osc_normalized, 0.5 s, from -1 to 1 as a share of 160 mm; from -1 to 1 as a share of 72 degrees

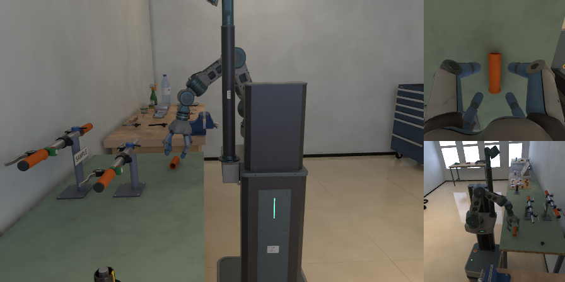R 112 407 70, -3 21 -98, -73 -67 -12, 82, tips 0 -50 157, 50 0 157, 0 50 157, -50 0 158. Base. Camera -1314 215 496, 97 1 -26, 1 -100 -2

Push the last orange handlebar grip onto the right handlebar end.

[-0.004, 0.025, -0.133, 0.000, 0.000, 0.000, 0.11, 0.000, 0.034, -0.001, -0.035, 0.000, -0.001, 0.000, -0.035, -0.001, 0.034, 0.000, 0.000, 0.000, 0.000, 0.000]
